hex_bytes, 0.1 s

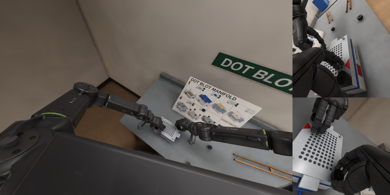R 227 672 198, 0 100 0, -59 0 81, 16, tips 13 24 104, 20 54 105, 4 53 105, -8 33 51, -17 33 46. L 74 678 201, 5 100 0, -97 4 25, 65, tips 13 0 105, 20 -79 106, 5 -77 105, -9 -34 56, -18 -33 50. Base. Camera 749, 0 83 55, 100 0 0

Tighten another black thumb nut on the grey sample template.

8007FA7FE81A80D8C8FB48008008008008008008008008008027FE7E77F88017E68008008008008008001CD800800800800800800800800800800800800800800800800800800
